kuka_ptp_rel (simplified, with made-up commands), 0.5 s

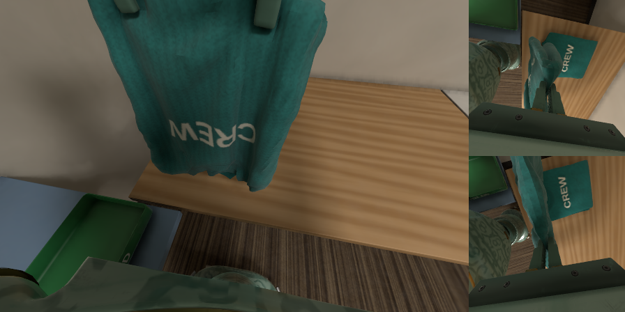R joints 140 11 -73 90 -109 132 -45, 396 11 407, 16 10 -98, 98 -10 15, 7. L joints 141 39 -76 102 -112 142 102, 410 161 410, 14 -9 -99, 98 -11 15, 7. Torso joints 225. Base. Head 9 54. Camera 188 12 448, 58 9 -81, 15 -99 0

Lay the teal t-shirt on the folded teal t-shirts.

R: PTP_REL {A1 -0.04, A2 0.12, A3 0.01, A4 0.08, A5 0.01, A6 -0.01, A7 -0.03}
R: GRIP(6.1)
L: PTP_REL {A1 0.00, A2 -0.13, A3 -0.02, A4 -0.08, A5 -0.02, A6 -0.01, A7 0.03}
L: GRIP(6.7)
SET_base({forward -23.5, left 44.2, turn_left 3.37})
